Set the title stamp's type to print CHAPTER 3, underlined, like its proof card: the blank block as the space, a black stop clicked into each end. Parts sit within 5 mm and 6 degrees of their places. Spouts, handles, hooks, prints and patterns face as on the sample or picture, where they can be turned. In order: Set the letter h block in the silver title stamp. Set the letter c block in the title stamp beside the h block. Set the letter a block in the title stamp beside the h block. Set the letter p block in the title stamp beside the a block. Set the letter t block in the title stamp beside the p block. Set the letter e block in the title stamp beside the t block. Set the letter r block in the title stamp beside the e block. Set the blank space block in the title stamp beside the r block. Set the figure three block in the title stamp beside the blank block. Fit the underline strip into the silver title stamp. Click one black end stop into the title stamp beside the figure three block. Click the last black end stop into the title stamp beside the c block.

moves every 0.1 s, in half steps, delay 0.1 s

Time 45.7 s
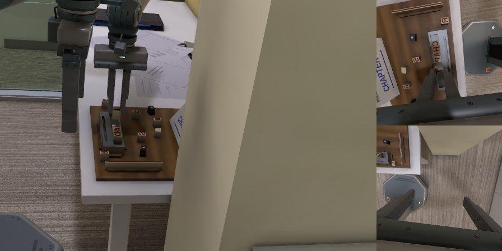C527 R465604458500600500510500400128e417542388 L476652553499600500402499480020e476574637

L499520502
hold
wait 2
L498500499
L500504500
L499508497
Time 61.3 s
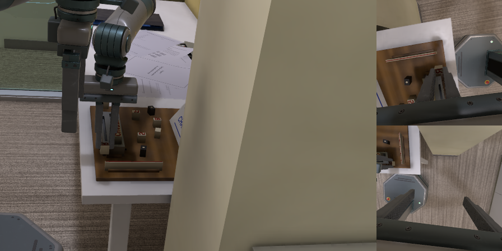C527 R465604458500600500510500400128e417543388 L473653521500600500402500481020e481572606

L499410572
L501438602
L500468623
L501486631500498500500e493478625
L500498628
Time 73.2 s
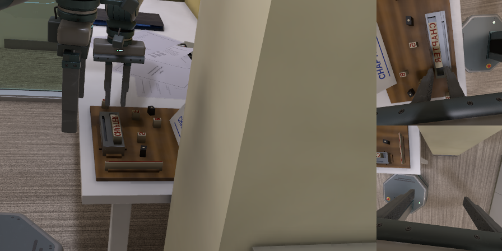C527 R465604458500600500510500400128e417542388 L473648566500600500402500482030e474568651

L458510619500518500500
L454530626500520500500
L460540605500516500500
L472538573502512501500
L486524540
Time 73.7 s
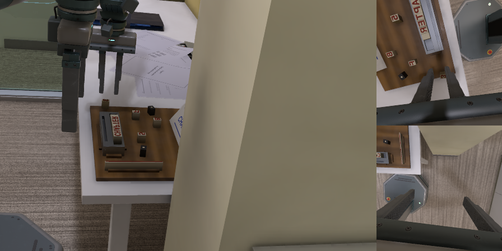C527 R465604458500600500510500400128e417542388 L465652589501600499400501494030e463565672

L494512517
hold
hold
hold
L497504501
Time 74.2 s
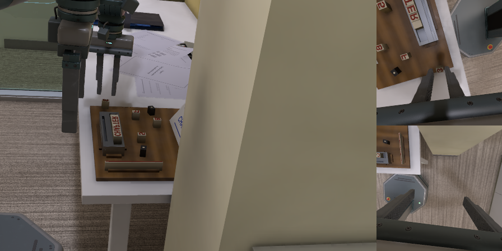C527 R465604458500600500510500400128e417542388 L464655592500600500400500496030e462566674

L497510501
L497520501
L497528501
L497534501
L499534502
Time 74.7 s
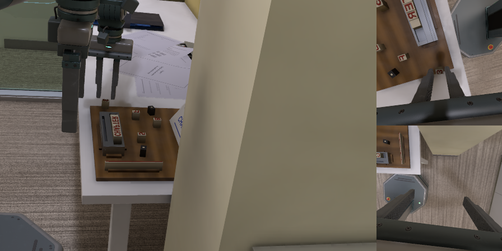C527 R465604458500600500510500400128e417542388 L464659592500600500400500496030e461568673

L499526502
L497518501
hold
L497502501498500499485
hold
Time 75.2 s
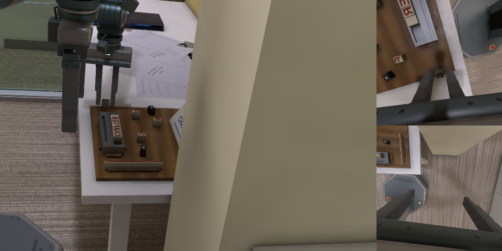C527 R465604458500600500510500400128e417542388 L464663592500600500400500496020e460571673

L499498502
hold
L499496502
L499484502
L497466501500502500500
L498440499500508500500e519460502
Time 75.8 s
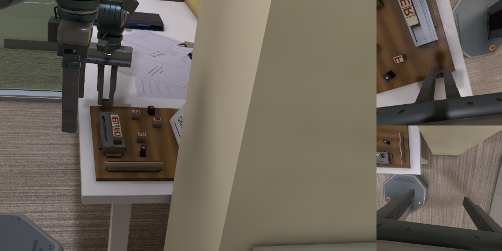C527 R465604458500600500510500400128e417542388 L464662592500600500400500496020e460569673

L499424497500520500500
L501434494500548500500
L502460490502578501500
L504484486502602501500
L506494483500614500500
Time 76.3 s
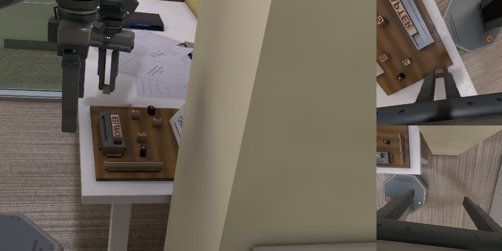C527 R465604458500600500510500400128e417542388 L464650590500600500404500527020e467559671

L506498483500616500500
L504498482500614500500e543450460
L504498482500610500500
L504498482500606500500
L507498481500602500500
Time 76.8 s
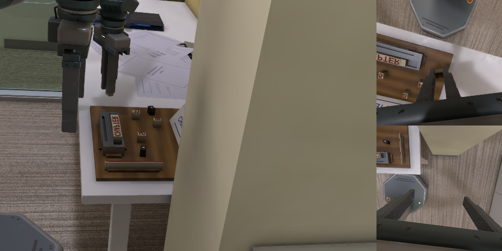C527 R465604458500600500510500400128e417542388 L466650586500600500456500590020e475549663

L506498483500598500500
L506498483500594500500
L506498483500588500500
L505498480499584502500
L507498481498578499500
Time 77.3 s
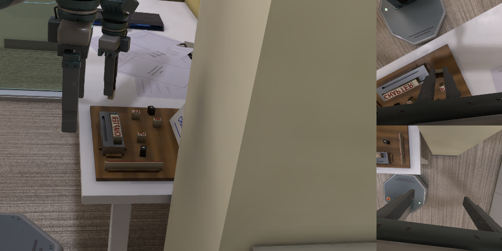C527 R465604458500600500510500400128e417542388 L468650582500600500525500597020e481541654

L506500483498574499500e513488473
L506498483498570499500e508498479
L504500482500566500500e510496478
L505498480500562500500
L505498480500556500500
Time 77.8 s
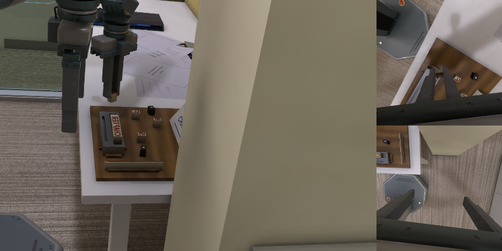C527 R465604458500600500510500400128e417542388 L469650578500600500571500571020e484538648

L507498481500552500500
L506498483500546500500
L504498482500542500500
L506498483500536500500
L506498483500532500500
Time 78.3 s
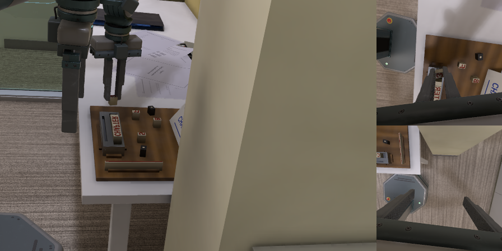C527 R465604458500600500510500400128e417542388 L471650574500600500591500541020e487534641

L506498483500528500500
L504498482500524500500
L504498482498520499500
L505500485498514499500
L503508488
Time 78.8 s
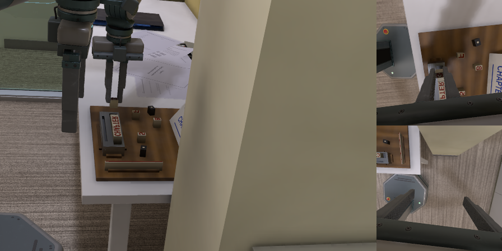C527 R465604458500600500510500400128e417542388 L472650569500600500597500523020e489532636

L501518494500504500500
L499526497
L500526500
hold
hold
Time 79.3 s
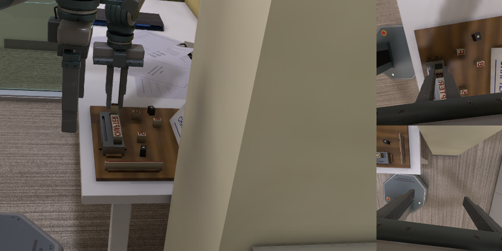C527 R465604458500600500510500400128e417542388 L473654568500600500598500520020e489535634

L496500503
hold
hold
L497500501
L498504499
L499508497
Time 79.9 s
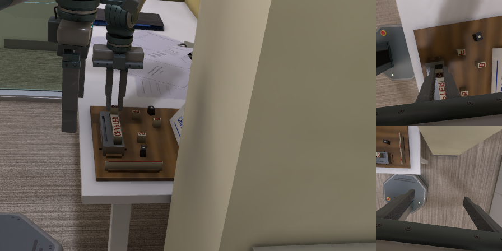C527 R465604458500600500510500400128e417542388 L473655568500600500598500520020e489536634

L499512497
L499514497
L499516497
L499512497
L498508499
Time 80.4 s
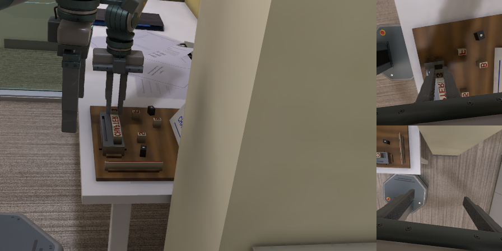C527 R465604458500600500510500400128e417542388 L473658567500600500598500520020e489538632

hold
hold
L497500501
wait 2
L497500501500500500510
hold
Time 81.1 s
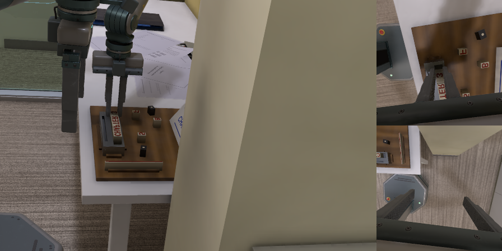C527 R465604458500600500510500400128e417542388 L473659567500600500598500520020e489539632

hold
hold
L499492502
L499480502
L499460502
L497438501
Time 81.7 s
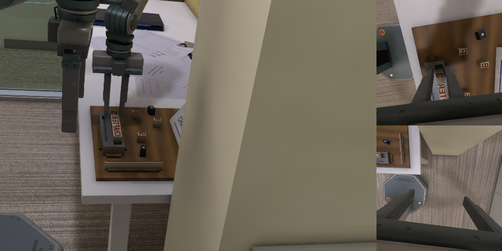C527 R465604458500600500510500400128e417542388 L473657567500600500598500520030e489537632

L499434493500494500500
L506450478500482500500
L515474454500460500500
L528490425500436500500
L535496402500418500484
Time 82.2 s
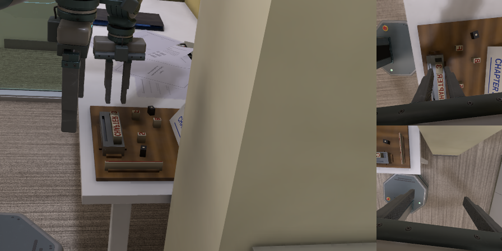C527 R465604458500600500510500400128e417542388 L475647562500600500594500534030e490532629

L541498389500406500500
L541498384500402500500
L542498383498400499500
L541500380499400497500
L541502380499400497500e492538399
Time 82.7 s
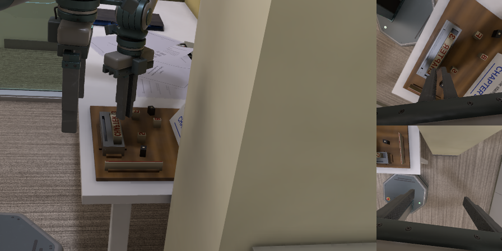C527 R465604458500600500510500400128e417543388 L483647538499600500551500586014e490541611

L540512386501404498500e487540397
L538528394498410499500e481548398
L528538416498426499500
L520536443499450497500
L511524472499474497500
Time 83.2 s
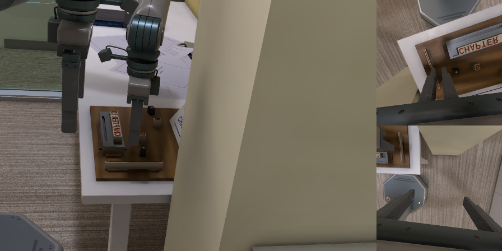C527 R465605457500600500510500400128e417543388 L491652515499600500487499599014e487551592

hold
L501504498
hold
hold
hold
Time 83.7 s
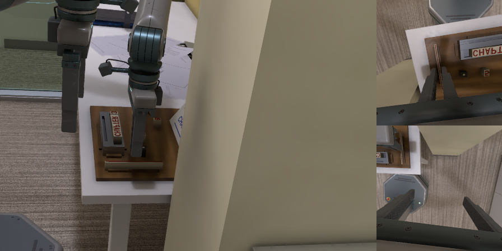C527 R465604458500600500510500400128e417543388 L492655513500600500480500598014e486552590

L497502501
L499506502
L499518502
L499528502
L497534501
L497534501500498500500
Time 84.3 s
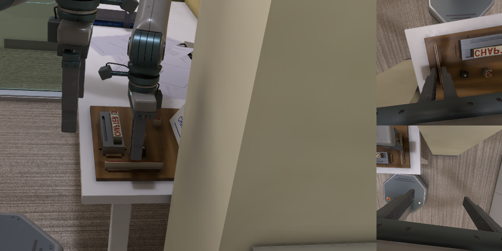C527 R465604458500600500510500400128e417543388 L493658513500600500480500598014e485555590

L497526501
L498518504
hold
L499502502498500499486
hold
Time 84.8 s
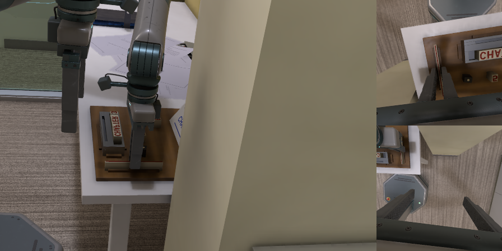C527 R465604458500600500510500400128e417543388 L493663513500600500480500598011e484558589

L497498501
hold
L497496501
L497486501
L497472501
L497444505500498500500
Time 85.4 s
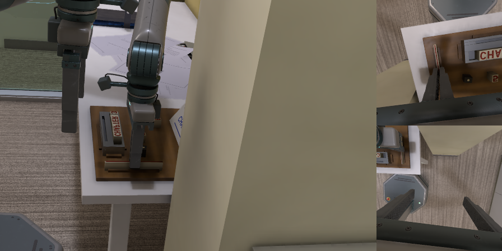C527 R465604458500600500510500400128e417543388 L492662513500600499480501598004e484557590

L494426508500492500500
L485430524500474500500e518456524
L473452538500454500500e515466534
L462476557502432501500
L455490567502418501500
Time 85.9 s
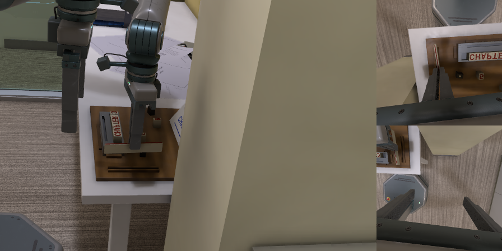C527 R465604458500600500510500400128e417543388 L490650516501600499463501593004e488549597

L452496575502410501500
L448500577499408502500
L448500577499406502500
L448500577499406502500
L449498576502404501500
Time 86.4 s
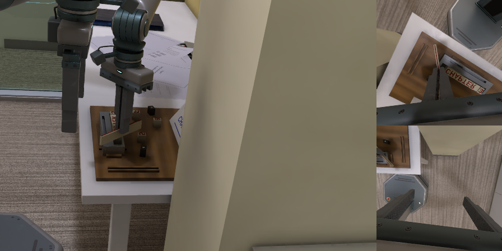C527 R465604458500600500510500400128e417542388 L480650532500600499414501550004e488553614

L449498576502406501500e486530573
L452500570502414501500e484530568
L460502561500426500500e484526559
L471512544500448500500
L481520526500468500500
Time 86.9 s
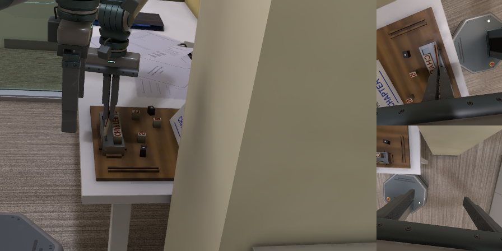C527 R465604458500600500510500400128e417542388 L471650547500600500401500490004e485560628

L490524511
L496522505
L499514502
L499506502500500500500
hold
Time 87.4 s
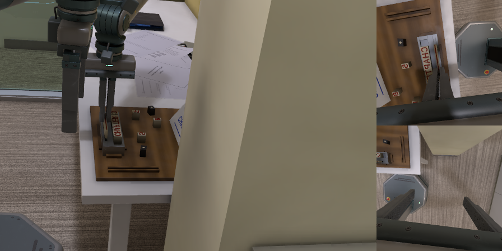C527 R465604458500600500510500400128e417542388 L469655549500600500402500480004e483563629

hold
L497500501
L499502502
L499506502
L499510502
L497514501
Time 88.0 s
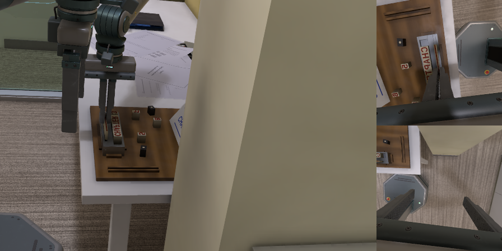C527 R465604458500600500510500400128e417542388 L469655549500600500402500480004e483564629

L497516501
L497514501
L497510501
hold
hold
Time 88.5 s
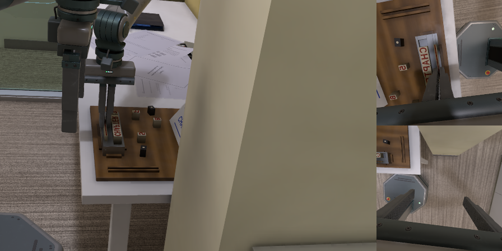C527 R465604458500600500510500400128e417542388 L469659549500600500402500480004e482565629

hold
L499500502500500500510
L499500502500500500507
hold
hold
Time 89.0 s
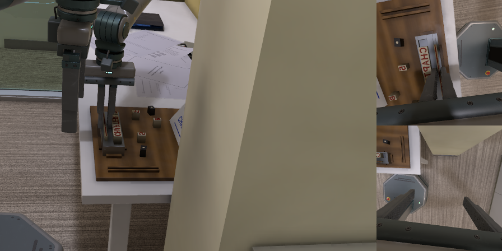C527 R465604458500600500510500400128e417542388 L469659549500600500402500480011e482566629

L497492501
L497480501
L497460501
L499438502
L504434511500506500500
L513450524500518500500
